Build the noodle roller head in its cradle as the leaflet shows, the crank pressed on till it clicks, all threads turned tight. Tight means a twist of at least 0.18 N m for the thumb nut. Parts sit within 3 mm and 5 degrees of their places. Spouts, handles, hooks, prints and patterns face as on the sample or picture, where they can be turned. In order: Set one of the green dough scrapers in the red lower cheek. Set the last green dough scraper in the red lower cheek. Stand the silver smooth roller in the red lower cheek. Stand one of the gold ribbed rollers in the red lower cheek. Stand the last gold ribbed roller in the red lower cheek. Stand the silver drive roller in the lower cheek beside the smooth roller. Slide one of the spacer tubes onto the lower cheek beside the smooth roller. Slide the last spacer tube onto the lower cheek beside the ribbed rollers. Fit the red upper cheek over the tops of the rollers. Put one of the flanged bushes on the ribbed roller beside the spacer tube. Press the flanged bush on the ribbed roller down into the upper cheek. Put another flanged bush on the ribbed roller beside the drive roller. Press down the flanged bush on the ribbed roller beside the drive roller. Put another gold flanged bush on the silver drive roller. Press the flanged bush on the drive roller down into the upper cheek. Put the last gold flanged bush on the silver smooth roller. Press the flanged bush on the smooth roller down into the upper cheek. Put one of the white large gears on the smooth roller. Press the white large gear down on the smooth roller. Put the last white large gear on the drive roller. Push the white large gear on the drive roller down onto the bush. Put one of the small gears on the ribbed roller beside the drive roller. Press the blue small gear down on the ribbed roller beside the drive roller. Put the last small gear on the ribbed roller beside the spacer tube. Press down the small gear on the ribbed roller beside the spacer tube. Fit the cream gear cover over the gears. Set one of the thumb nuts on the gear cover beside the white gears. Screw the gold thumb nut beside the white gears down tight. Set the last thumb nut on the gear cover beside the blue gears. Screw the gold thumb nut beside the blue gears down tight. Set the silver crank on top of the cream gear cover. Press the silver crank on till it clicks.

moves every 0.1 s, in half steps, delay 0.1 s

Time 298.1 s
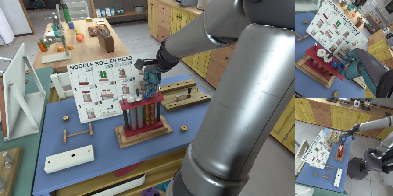C537 R501599397500600500455500589022t516529625i522565625m504567625r487561622l473564609e536503301

hold
Rt499499500i499501501
Rt499499500r500501500
hold
hold
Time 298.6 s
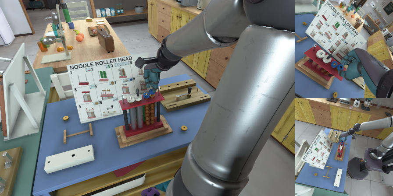C537 R501598397499600501455498589026t515527625i521567626m503568625r487568622l473569609e535503299

R501500497t500506500i500494500m501495500r500494500l499495500
hold
R501502497i500493500m500495500r500494500l500495500
Rt500505500i500493500m500495500r500494500l500495500
R502502499500498500500t500505500m500495500r500494500l500495500
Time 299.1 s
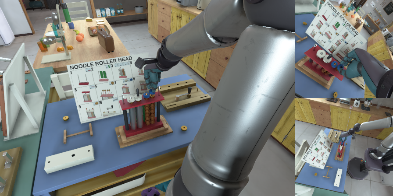C537 R501598397499600501455498589014t515532625i521560626m504562625r487561622l473564609e535503299

R502502499t500505500m500495500l500495500
R502502499t500503499i500497499m500499500
R502502499t500507497i500496498m500498499
R502504499t499500500i500501500m500499500
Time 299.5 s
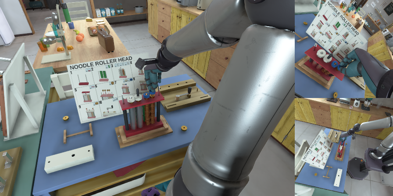C537 R501599397499600501455499589003t515538624i521554625m504557625r487556622l473558609e536503300

R502508499
R501510497
R501514497t500501500i500499500
R501518497t501506498i500498499m500499500
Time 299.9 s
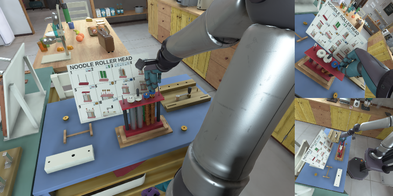C537 R501599398499600502455498589002t515539624i521554625m504556625r487556622l473558609e536503300

R502522496t501507498i500498499m500499500
R502524496t501505498i500498499r500494500l500494500
R502524499t501503499i500499500
R502524499
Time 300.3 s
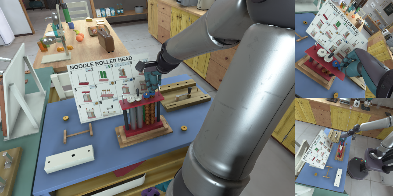C537 R501601397499600502455498589000t515540623i521552624m504553624r487553622l472555610e537503301

R501524497
R502522496r500498499
hold
R502518496t501503499
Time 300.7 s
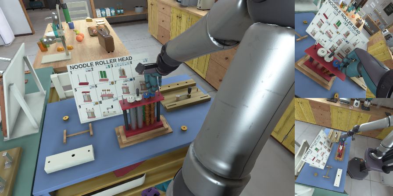C537 R500602398499600502455498589000t515539624i521551624m504552623r487551622l473552609e538504303

R501500502500500500500i500502501
R502500499
hold
hold
hold
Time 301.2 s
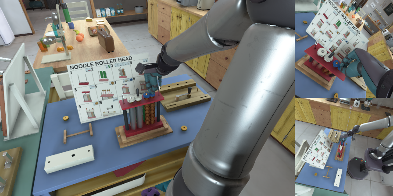C537 R500602398499600502454498589000t515539623i521551624m504553624r487551622l473552609e538504302

hold
R502500496m500502501
R502498496t500501500i500503501m500503501r501501500l499502500
R502486496t500496500i500507501m500506501r500505500l499506500
R502470499t500492501i500510501m500508501r500508500l500509500
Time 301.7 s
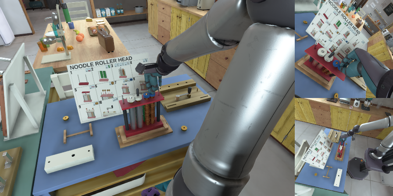C537 R500602397499600502454498589000t515540623i521553625m504555624r487553622l472553609e537504302

R502452499t500492501m500507501r500508499l502507500
R502444499i500505500r500507500l500507500
R501448497
R501460497l499503500
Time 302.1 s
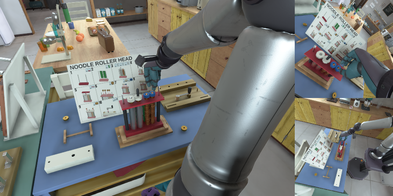C537 R501595397499600502455498589016t515532624i521562625m504563625r487562622l473563609e534503298

hold
R500488500
hold
hold
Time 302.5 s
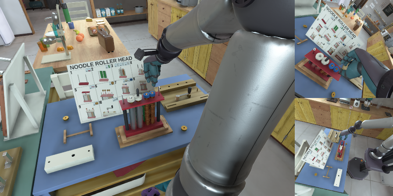C537 R500591397499600502455498589017t515531624i521563625m504563625r487563622l472565609e530502295

R502500499
hold
B500496500
B500483500
B500467500
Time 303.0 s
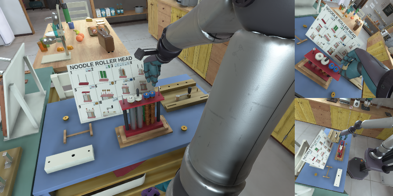C537 R501591398499600502455498589017t515531624i521563625m504563625r487563622l472565609e531502295

R510500501498500501500 B500455500
B500453500
B500461500
B500477500
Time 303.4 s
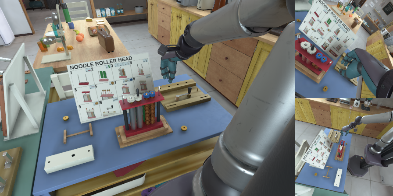C537 R520591404499600501455498589017t515531624i521563625m504563625r487563622l472565609e547502301

hold
hold
hold
hold
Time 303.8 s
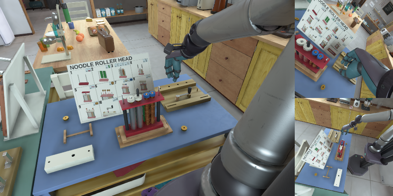C537 R521591405499600501454498589017t515531624i521563625m504563625r487563622l472565609e552502302

hold
hold
hold
hold
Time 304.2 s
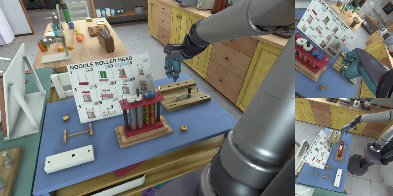C537 R522591405499600501455498589017t515531624i521563625m504563625r487563622l472565609e552502302

R501488497500494500500t500489500i500510500m500510500r500510500l500511500
R498476497500486500500t500477500i500522500m500522500r500521500l499521500
R491462494500474500500t500474500i500526500m500520500r500526500l500524499
R485456491501466502500m500517500
